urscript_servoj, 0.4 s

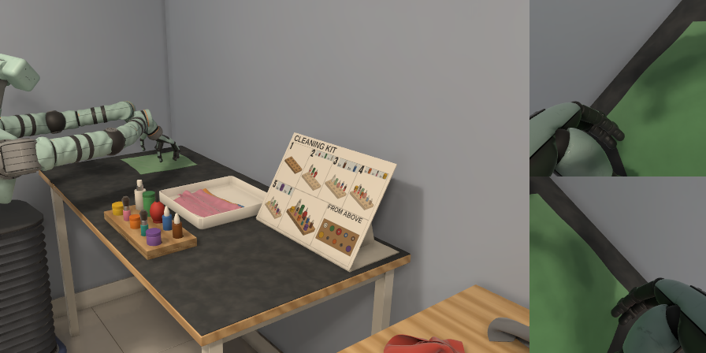R joints 105 22 -65 43 76 -86 82, 764 -38 843, 0 0 -100, 98 -18 0, 46, tips 13 10 104, 18 68 105, 4 68 105. L joints 99 33 -52 38 83 -72 35, 800 159 843, 0 0 -100, -98 18 1, 46, tips 13 -10 104, 18 -68 105, 4 -69 105. Torso joints 108. Base. Camera -367 -1829 1461, 65 69 -32, 73 -68 0
servoj([1.8349, 0.3851, -1.1319, 0.7560, 1.3312, -1.4923, 1.4256]) # right
rq_move(110) # right
set_thumb([0.013, 0.010, 0.104]) # right
set_index([0.018, 0.068, 0.105]) # right
set_middle([0.004, 0.068, 0.105]) # right
servoj([1.7240, 0.5790, -0.9152, 0.6601, 1.4428, -1.2568, 0.6038]) # left
rq_move(111) # left
set_thumb([0.013, -0.010, 0.104]) # left
set_index([0.018, -0.068, 0.105]) # left
set_middle([0.004, -0.069, 0.105]) # left
set_torso([0.108])
set_base([0.000, 0.000, 0.0000])

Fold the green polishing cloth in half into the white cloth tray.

servoj([1.7984, 0.3690, -1.1455, 0.7468, 1.2875, -1.4417, 1.4261]) # right
rq_move(111) # right
set_index([0.018, 0.069, 0.105]) # right
servoj([1.6905, 0.5593, -0.9201, 0.6396, 1.4107, -1.1973, 0.5806]) # left
rq_move(110) # left
set_middle([0.004, -0.068, 0.105]) # left
